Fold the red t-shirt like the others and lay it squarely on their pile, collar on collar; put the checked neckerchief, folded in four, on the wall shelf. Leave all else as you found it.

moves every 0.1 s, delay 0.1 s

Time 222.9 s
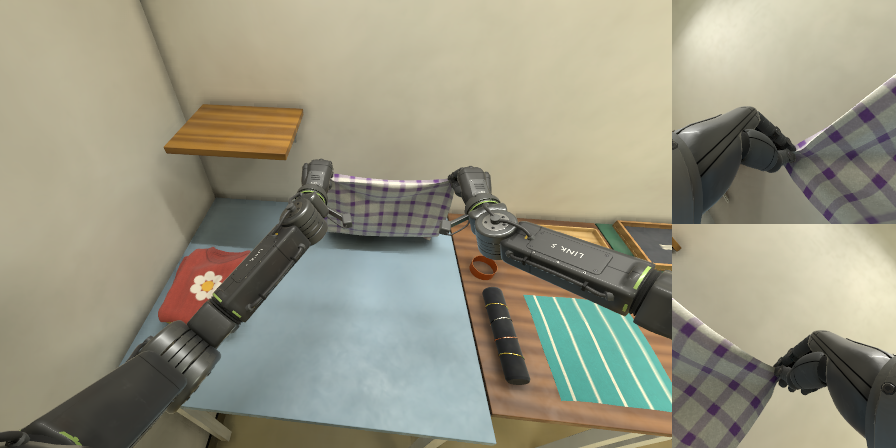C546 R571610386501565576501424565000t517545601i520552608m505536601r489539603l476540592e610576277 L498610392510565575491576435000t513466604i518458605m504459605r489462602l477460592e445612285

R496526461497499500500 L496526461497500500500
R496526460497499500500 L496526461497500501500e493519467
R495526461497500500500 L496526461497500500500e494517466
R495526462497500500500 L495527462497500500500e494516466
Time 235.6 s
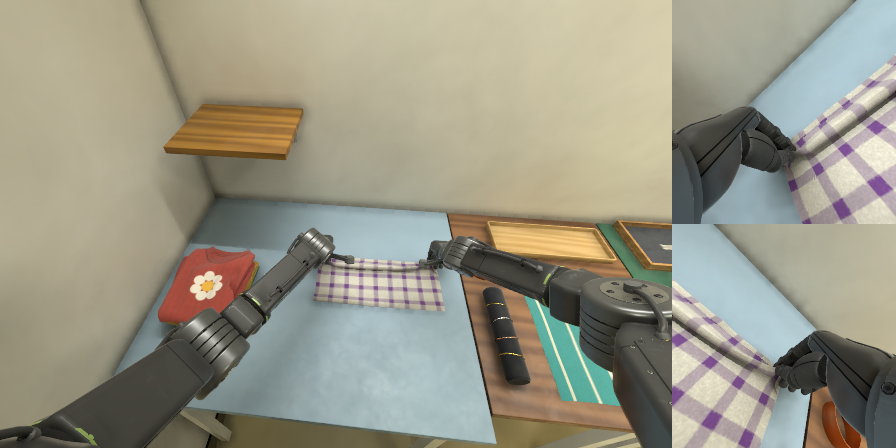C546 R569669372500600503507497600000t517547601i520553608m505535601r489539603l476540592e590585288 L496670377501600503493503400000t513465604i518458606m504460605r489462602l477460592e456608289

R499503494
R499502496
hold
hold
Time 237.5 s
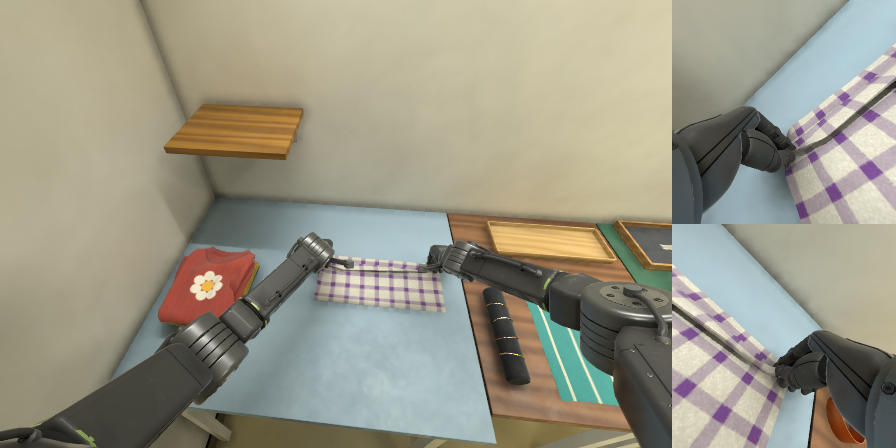C546 R569671370500600502507498600000t517547601i520553608m505534600r489539603l476540592e591586287 L496671376501600502493502400000t513465604i518458606m504460605r489462602l477460592e456609288

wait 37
Rm500499500
hold
R499495495 L499496495
R499491491501500500500t502526480 L499491491
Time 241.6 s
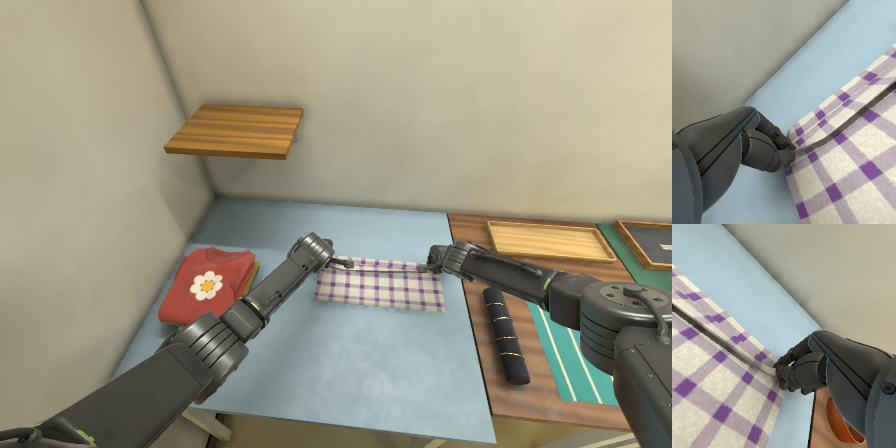C546 R569671370500600502507498600000t516548600i520553608m504532600r489539603l476540592e591586287 L496671376501600502493502400000t513465604i518458606m504460605r489462602l477460592e456609288

R499486487i495466484 L498486487501500500500
R498483484502500500500t506522483 L498483484502500500500
R498481481502500500500i496477488 L498482481502500500500
R498480480503500500500t506520484 L498481480502500500500
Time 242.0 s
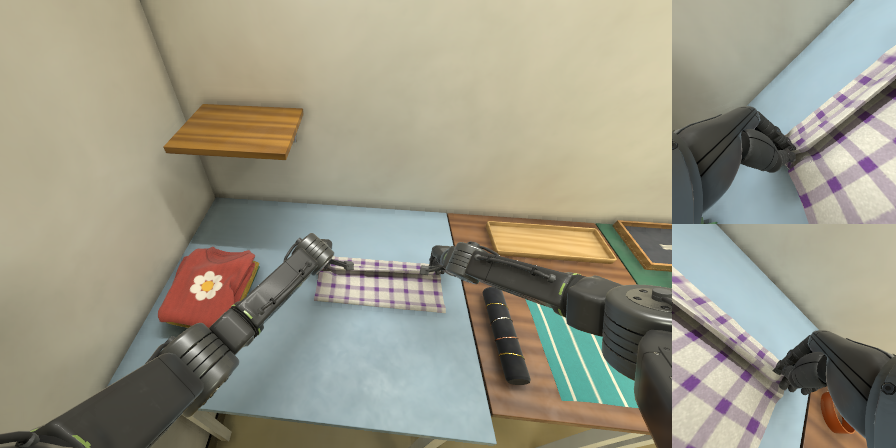C546 R569667366500600503507497600000t512552598i519541605m504533600r489539603l476540592e596584285 L496667372501600503493503400000t513465604i518458606m504460605r489462602l477460592e452612285

R498479478e523489487 L498480478502500500500
R498479476503500500500e523488486 L498479476503500500500
R498477473i496478487 L497477474
R497476470502500500500 L497476471502500500500
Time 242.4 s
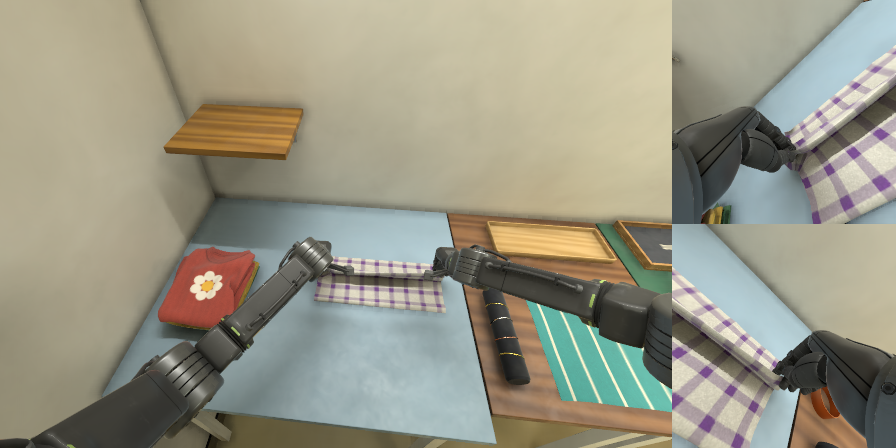C546 R568661360500600507507493600000t512552598i519542605m504533600r489539603l476540592e603581280 L495661365501600506493506400000t513465604i518458606m504460605r489462602l477460592e447616280

R497475467 L497474468502500500500e481507484
R497473465501500500500t506520484i497480489 L497474464
R497473463501500500500 L497474463501500500500
R497474463502500500500 L497475463501500500500
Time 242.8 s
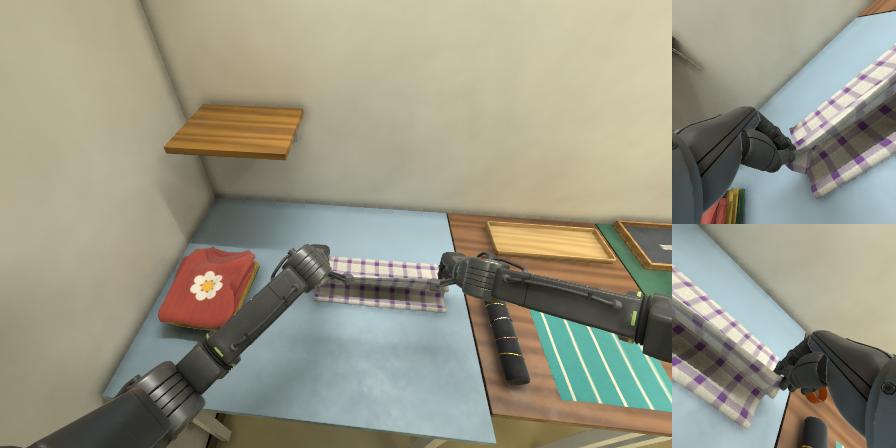C546 R568653350501600508507492599000t512553598i518541605m504533600r489539603l476540592e611577274 L495653355501600509493509401000t513465604i518458606m504460605r489462602l477460592e441619274

R497478466i497479488 L497478466501500500500
R497483470501499500500 L497483470501500500500
R497488475 L498488475
R498493481 L498493481
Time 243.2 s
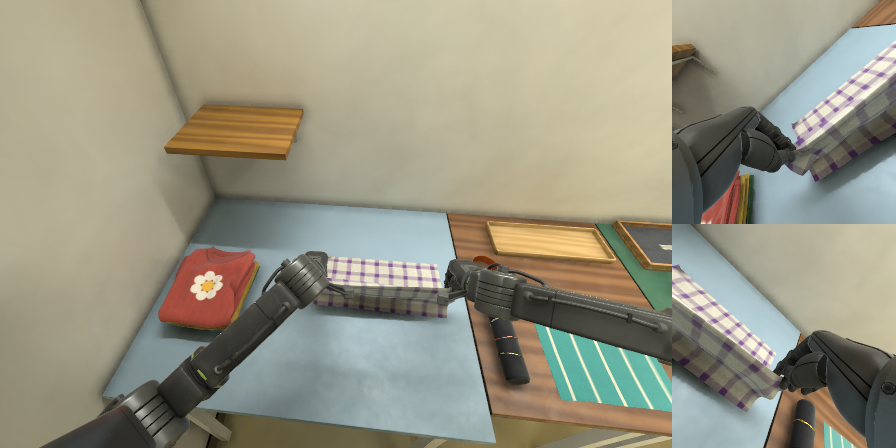C546 R567646340501599511507489599000t512553598i518540605m504533600r489539603l476540592e618575268 L494646345501599510493510401000t513465604i518458606m504460605r489462602l477460592e437621269

R499499492 L499499492
R500506505499500500500 L499506505498500500500
R500515519498500500500e488504517 L501515520
R501522531497500500500 L501522531497500500500
